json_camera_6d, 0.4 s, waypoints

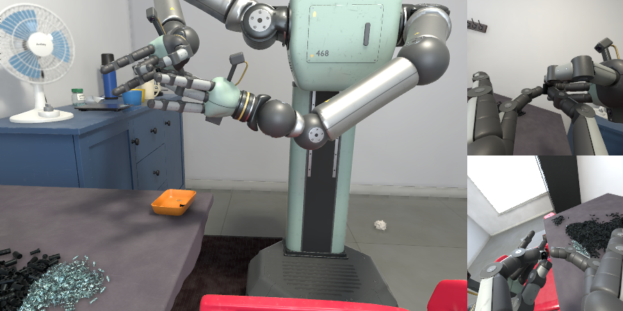R -147 -166 621, -10 49 -87, -94 24 25, 13, tips 0 -16 128, 23 101 130, 0 14 130, -23 101 130. L -131 -150 631, -93 -32 -17, -1 -46 89, 6, tips 0 13 145, 23 -93 137, 0 -11 146, -23 -94 136. Camera 334, 0 -97 -26
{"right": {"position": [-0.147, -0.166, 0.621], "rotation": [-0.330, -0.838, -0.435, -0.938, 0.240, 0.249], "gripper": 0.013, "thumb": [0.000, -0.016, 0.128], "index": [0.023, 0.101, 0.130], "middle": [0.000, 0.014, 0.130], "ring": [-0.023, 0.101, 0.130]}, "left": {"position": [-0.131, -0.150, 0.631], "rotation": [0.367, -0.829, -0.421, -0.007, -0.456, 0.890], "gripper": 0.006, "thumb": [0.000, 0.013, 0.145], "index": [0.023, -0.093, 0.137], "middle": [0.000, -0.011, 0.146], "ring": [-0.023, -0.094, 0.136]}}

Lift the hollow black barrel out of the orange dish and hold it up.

{"right": {"position": [-0.170, -0.183, 0.639], "rotation": [-0.557, -0.725, -0.405, -0.824, 0.419, 0.382], "gripper": 0.021, "thumb": [0.000, -0.021, 0.128], "index": [0.023, 0.104, 0.129], "middle": [0.000, 0.020, 0.130], "ring": [-0.023, 0.104, 0.129]}, "left": {"position": [-0.132, -0.150, 0.632], "rotation": [0.365, -0.830, -0.422, -0.008, -0.456, 0.890], "gripper": 0.000, "thumb": [0.000, 0.010, 0.144], "index": [0.023, -0.095, 0.135], "middle": [0.000, -0.007, 0.145], "ring": [-0.023, -0.095, 0.136]}}
